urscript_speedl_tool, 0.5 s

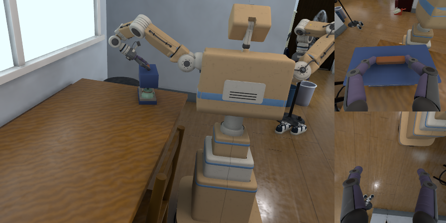R 818 505 1676, -1 100 -10, -100 0 10, 126, tips 0 -74 146, 0 74 147. L -81 497 1657, 81 58 10, 12 0 -99, 63, tips 0 41 146, 0 -39 146. Base. Camera 698, 3 43 90, 100 -7 0

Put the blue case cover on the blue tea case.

speedl(in_tool([0.000, 0.000, 0.000, 0.00, 0.00, 0.00]), a=5) # right
rq_move(0) # right
set_thumb([0.000, 0.000, 0.000]) # right
set_index([0.000, 0.000, 0.000]) # right
speedl(in_tool([-0.041, -0.002, 0.024, 0.01, 0.00, -0.02]), a=5) # left
rq_move(157) # left
set_thumb([0.000, 0.000, 0.000]) # left
set_index([0.000, 0.000, 0.000]) # left
set_base([0.000, 0.000, 0.000])
